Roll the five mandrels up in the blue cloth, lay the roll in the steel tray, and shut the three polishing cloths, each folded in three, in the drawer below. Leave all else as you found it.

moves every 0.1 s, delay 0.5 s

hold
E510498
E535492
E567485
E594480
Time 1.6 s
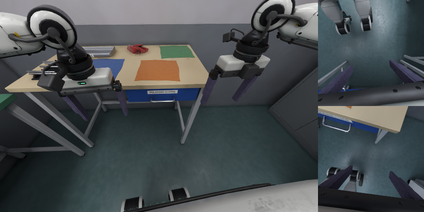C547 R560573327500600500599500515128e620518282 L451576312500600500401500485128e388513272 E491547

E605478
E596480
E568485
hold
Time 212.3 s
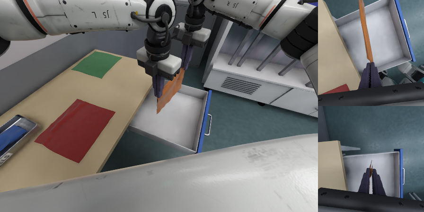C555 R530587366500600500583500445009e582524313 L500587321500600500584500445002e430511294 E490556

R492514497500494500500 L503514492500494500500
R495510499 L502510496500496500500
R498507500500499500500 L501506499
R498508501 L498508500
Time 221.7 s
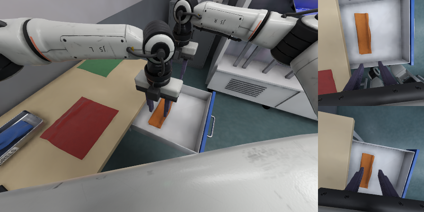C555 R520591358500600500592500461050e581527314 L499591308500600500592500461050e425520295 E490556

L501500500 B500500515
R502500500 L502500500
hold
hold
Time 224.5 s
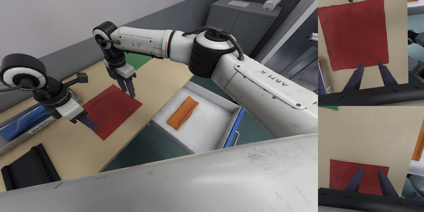C555 R461605341501600500579499438050e529534311 L428605300501600500579499438050e370529252 E490556

hold
R500505500 L499504500
R500509500501501501500 L498509501
R500509500 L498509501
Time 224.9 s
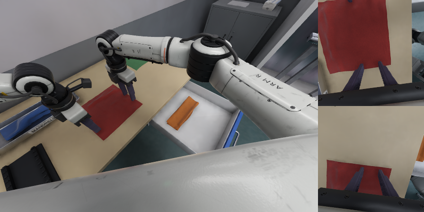C555 R461608342500600500579499438050e529535310 L428608300500600500579500438050e370530253 E490556

R500506500500500500500 L499505500
L500502500
L500501500
hold
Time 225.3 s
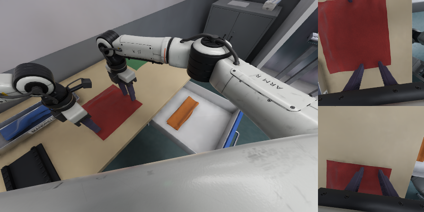C555 R461609342500600500578500438050e529536311 L427609300500600500579500438050e370531253 E490556

hold
hold
R500501500 L500501500
R501503500 L500503500
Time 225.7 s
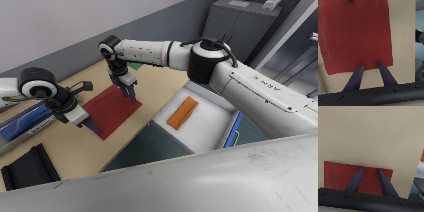C555 R461611341500600500578500438050e529537310 L427611300500600500579500438050e370531253 E490556

R501504500 L500503500
R500504500 L500503500
R500504500 L500503500
R500505500 L500503500
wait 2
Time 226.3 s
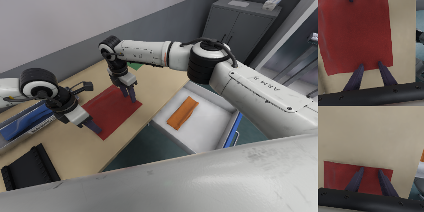C555 R461612341500600500578500438050e529537310 L427612300500600500579500438050e370532253 E490556

R500505500500500500493 L500503500500500500493
hold
hold
R500504500
